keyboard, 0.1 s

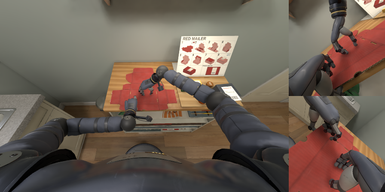R 19 597 408, 9 100 0, -100 9 -1, 39, tips 15 19 125, 21 71 124, 4 74 125, -12 76 122, -27 78 109. L -64 597 306, -1 94 35, 2 35 -94, 33, tips 16 -13 109, 16 -79 109, 6 -44 74, -10 -40 66, -22 -39 60. Base. Head 0 57. Camera 1496, 0 84 54, 100 0 0

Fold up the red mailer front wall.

R> z6 index 0 1 0 L> r7 w6 k2 x2
